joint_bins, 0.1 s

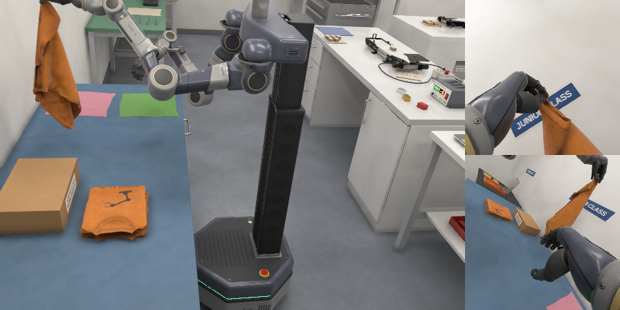R joints 16 29 28 102 63 -116 -59, 455 -245 1034, 29 41 -87, 50 71 50, 62, tips 15 9 124, 21 85 126, 4 86 125, -12 86 122, -28 88 109. L joints 5 90 -48 60 12 -40 41, 755 -13 1393, 84 -23 -50, -48 13 -87, 0, tips 12 -59 116, 23 -59 126, 2 -57 126, -12 -52 122, -28 -54 109. Torso joints 612. Base. Camera 384 1517 1727, -16 -84 -52, -99 15 7

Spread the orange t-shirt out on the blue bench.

128 128 128 128 128 128 128 164 128 128 128 128 128 128 128 128 128 128 128 128 128 128 128 128 128 128 128 128 128 128 0 128 128 128 128 128 128 128 128 128 128 128 128 128 128 128 128 128 128 128
